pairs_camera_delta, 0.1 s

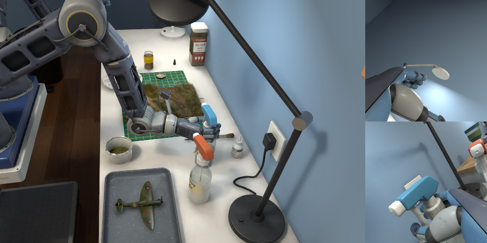R 93 6 899, 83 -20 51, 53 55 -64, 22, tips 14 23 102, 18 59 104, 3 56 103, -11 62 102. L -326 -462 1217, 97 5 -25, -17 86 -48, 81, tips 13 10 103, 18 -89 104, 3 -89 105, -11 -90 102. Camera 1458, 5 -78 -63

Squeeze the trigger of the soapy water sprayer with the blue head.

R: position x=+0 y=+0 z=+0 rotation rx=+0.1 ry=+0.0 rz=+0.1 grip=-22 thumb thumb_x=+1 thumb_y=+22 thumb_z=-7 index index_x=-1 index_y=-14 index_z=-4 middle middle_x=+0 middle_y=-8 middle_z=-2 ring ring_x=+1 ring_y=-9 ring_z=-2 | L: position x=+0 y=+0 z=+0 rotation rx=+0.0 ry=+0.0 rz=+0.0
